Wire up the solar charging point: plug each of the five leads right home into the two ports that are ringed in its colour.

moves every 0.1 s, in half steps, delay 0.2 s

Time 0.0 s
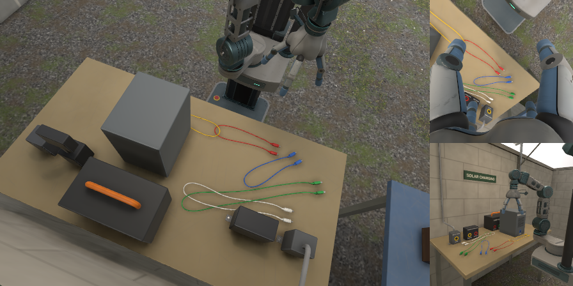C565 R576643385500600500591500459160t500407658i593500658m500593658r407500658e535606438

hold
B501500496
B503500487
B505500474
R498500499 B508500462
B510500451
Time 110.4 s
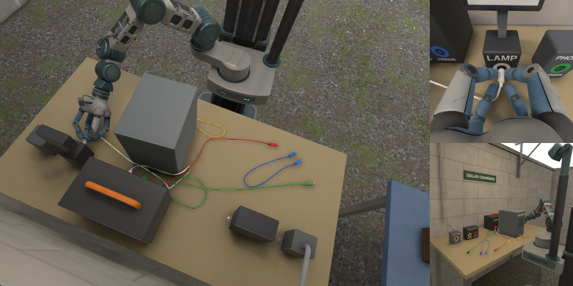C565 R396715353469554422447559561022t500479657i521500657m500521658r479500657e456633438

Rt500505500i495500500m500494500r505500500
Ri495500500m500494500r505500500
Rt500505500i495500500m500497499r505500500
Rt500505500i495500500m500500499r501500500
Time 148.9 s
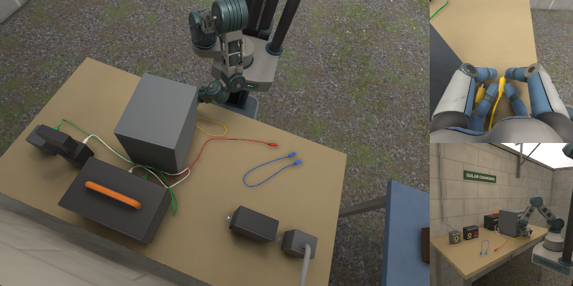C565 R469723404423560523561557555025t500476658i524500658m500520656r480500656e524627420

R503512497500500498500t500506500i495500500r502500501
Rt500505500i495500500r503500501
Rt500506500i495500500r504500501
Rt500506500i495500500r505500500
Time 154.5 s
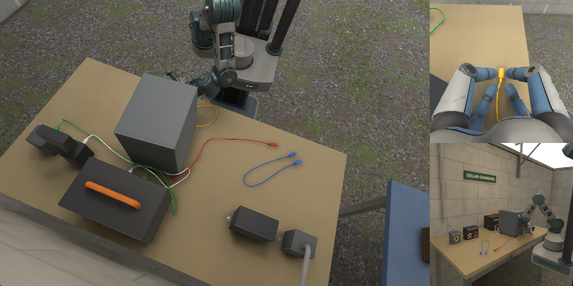C565 R461715409423558526561557555027t500476658i524500658m500522658r477500657e518622425

Rt500501500
Rt500501500i499500500
R494504501i499500500
R484510504500502500500
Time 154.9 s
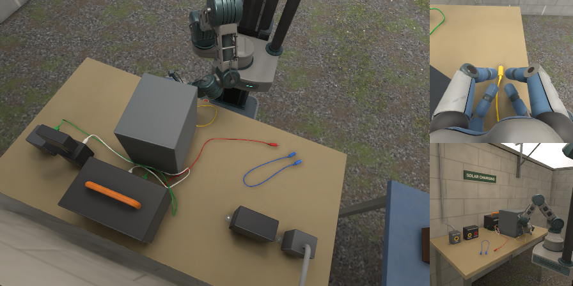C565 R462715408423558526561557554026t500477657i523500658m500522658r478500657e518622425

R473516507500504500500
R467522508498504500500
R469524510498504500500
R477520508
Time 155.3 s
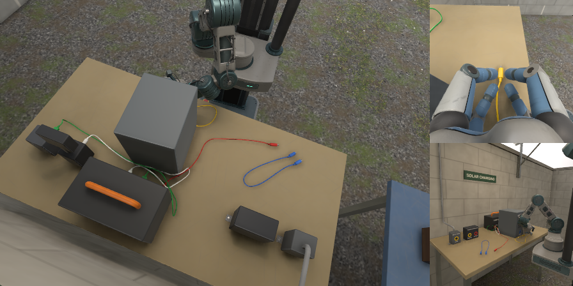C565 R458717409423558528562557553026t500478657i522500658m500522658r478500657e516624423

R487518505
R495518503
R498518500
R500516498
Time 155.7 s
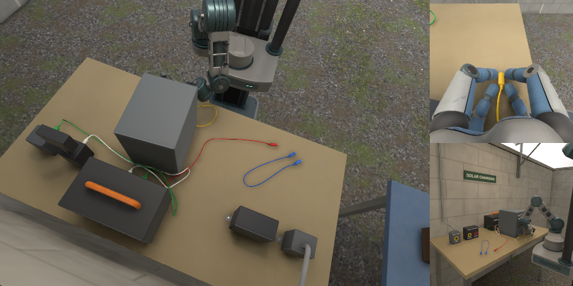C565 R453722411424558529563558552025t500478657i522500658m500521657r478500657e514627420

R500516500t500505500i495500500m500497501r502500501
hold
Rt500505500i495500500m500505503r495500503
Rt500505500i495500500m500506502
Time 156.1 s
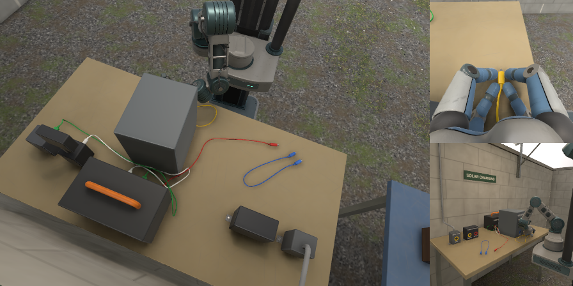C565 R454724411423557528563559551014t500481658i519500658m500514656r485500655e514628419

Rt500505500i495500500
Rt500505500i495500500
Rt500505500i495500500
R498508500502500500500t500505500i495500500
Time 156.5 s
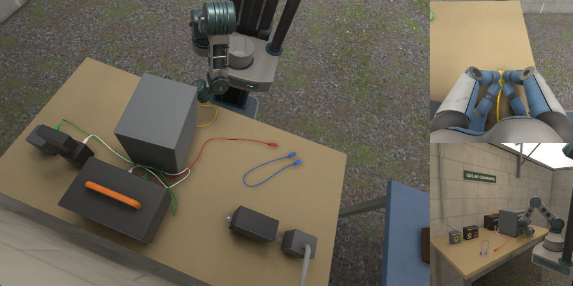C565 R454724411423558528563559551009t500487658i514500658m500515655r485500655e514628420

Rt500506500i494500500
Rt500506499i493500499
Rt500507499i492500499
Rt500508498i491500498
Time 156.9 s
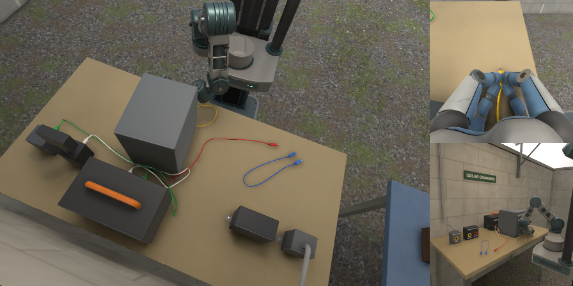C565 R454724411423557528563559551005t500490659i511500659m500515655r485500655e514628419

Rt500506497i493500496m500502501r497500501
Rt500509495i487500493m500496500r503500500
Rt500513493i482500490m500492497r508500497
Rt500513493i481500490m500491497r509500497
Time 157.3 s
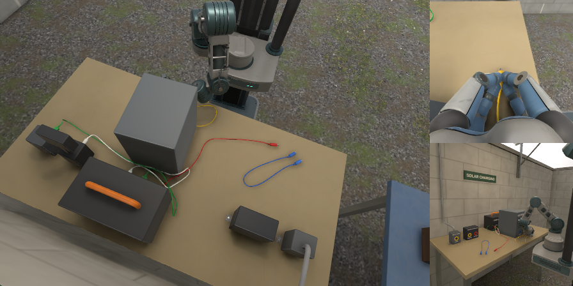C565 R454724411423557528563558551004t500491660i511500660m500514655r485500655e514628419

Rm500492496
hold
R499502502m500492496
R499496502
R499488502
R500480500t500511494i483500491m500494497r506500497
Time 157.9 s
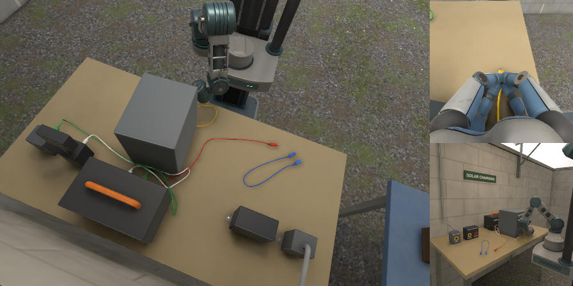C565 R454724411423558529563558552003t500492659i510500660m500513655r486500655e514627420

R500474498i485500492m500495498r505500498
R500470500i483500491m500494497r506500497
R500466500t500512493i482500490m500492496r508500496e498484527
R500464500i481500490e498484525
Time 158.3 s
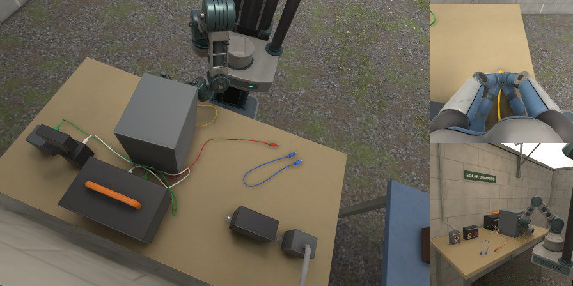C565 R453719411423558529563558552003t500492659i510500660m500514656r485500656e514624423

R500476500
R500492500
hold
hold
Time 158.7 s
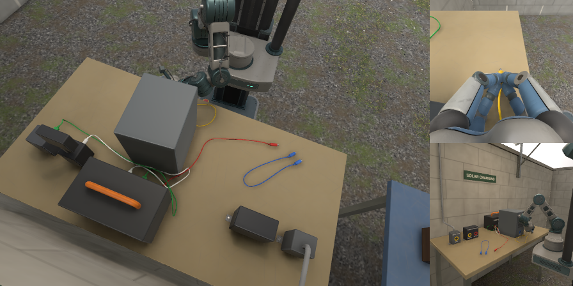C565 R453713411423558529563558552003t500492659i510500660m500513656r486500656e513622426

hold
R521484493498492492500
R544466487494484483500
R566450482491478473500
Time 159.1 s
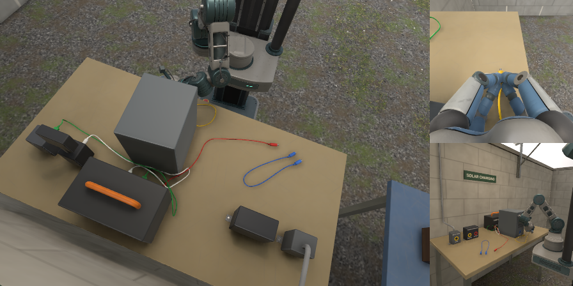C565 R454713411424558528563558552003t500492659i510500660m500513656r486500656e514620428

R577442477490474467500
R582434472490472467500
R584430473489474470500
R584428471489476470500t500513494
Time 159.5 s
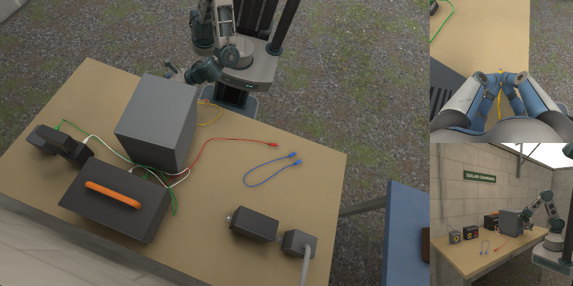C565 R469702406433574511564549560003t500492659i510500660m500513656r486500656e512609450

R583428469489478472500
R585430469489480474500m500492496
R588436466488482476500t500513493m500491496r509500496e471498517
R592446463488484478500
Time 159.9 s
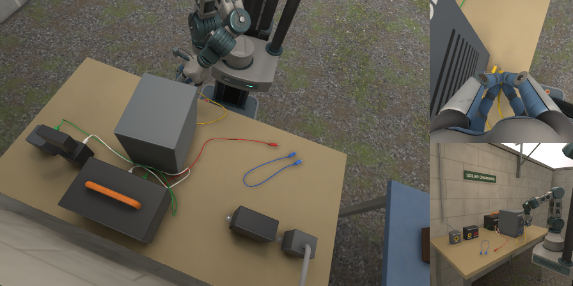C565 R487687399450586493562541567002t500492660i510500660m500513656r486500656e506606464

R597460460489484480500
R603468458489486482500
R603474458489486482500
R603478456488488484500e503500460
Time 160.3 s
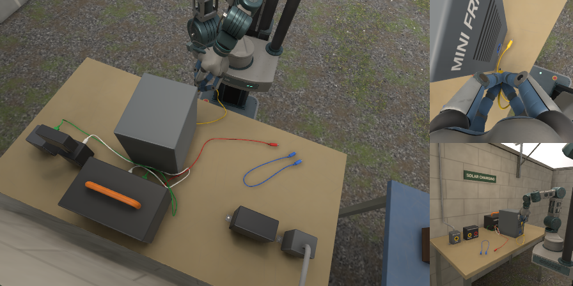C565 R508676391466592480559538571002t500492660i510500660m500513656r486500656e503606461

R601478459488490486500
R603478456488490486500t500512494i482500491m500493497r507500497
R603478456489490488500t500513493i481500490m500492496r508500496
R601478457489490488500i480500489m500491495r509500495
